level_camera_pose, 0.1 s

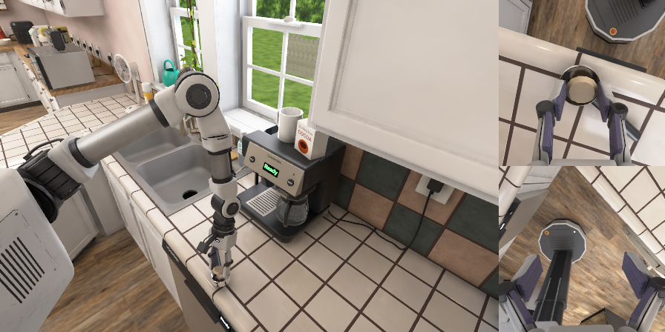R 21 388 -52, 0 100 0, -5 0 -100, 96. L -86 718 480, -11 94 -31, -84 8 54, 40. Camera 786, 1 57 82, 100 -1 0
R505597237500600500495500400096 L479679370489594469416508554040

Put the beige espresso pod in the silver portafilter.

R506597237 L479681370489594469416508554035
